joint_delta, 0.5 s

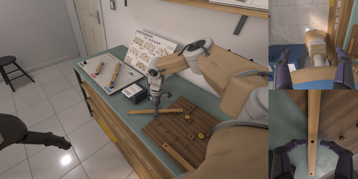R joints 82 46 -122 66 -58 11 -27, 380 -468 12, -9 0 -100, -76 65 7, 35, tips 0 -26 130, 0 25 131. L joints 127 2 -89 105 -81 36 -74, 283 48 350, -1 0 -100, 0 -100 0, 126, tips 0 75 146, 0 -74 147. Torso joints 585. Base. Head -40 42. Camera 82 -57 640, 57 -48 -67, -64 -77 0

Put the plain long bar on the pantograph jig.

R499499500498502500499489t500505500i500493500 B500500500 E500500
